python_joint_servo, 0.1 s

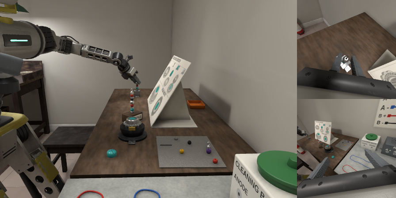R joints -11 47 61 129 -69 89 -28, 321 -336 313, 66 65 -38, 73 -68 9, 110. L joints 106 105 -121 92 -133 45 58, 361 695 94, 46 52 -72, 75 -66 0, 28. Torso joints 391. Base. Camera 544 -606 346, -8 96 -27, 100 8 0
right.servo_j([-0.184, 0.815, 1.067, 2.253, -1.199, 1.546, -0.490])
right.gripper.move(0.110)
left.servo_j([1.858, 1.831, -2.107, 1.611, -2.313, 0.778, 1.010])
left.gripper.move(0.028)
torso.move(0.391)
base.move(0.000, 0.000, 0.000)

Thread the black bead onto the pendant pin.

right.servo_j([-0.186, 0.809, 1.067, 2.253, -1.200, 1.548, -0.495])
left.servo_j([1.889, 1.858, -2.046, 1.641, -2.279, 0.854, 0.938])
left.gripper.move(0.033)
torso.move(0.393)
